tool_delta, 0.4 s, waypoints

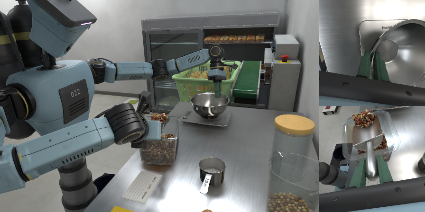R -52 345 605, 18 60 78, 98 -3 -21, 22. L 259 403 1057, -2 93 -35, -60 -29 -74, 8. Camera 498, -3 38 92, 100 7 0

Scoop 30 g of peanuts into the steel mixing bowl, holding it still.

R494501489499524501478 L500500500500500500499
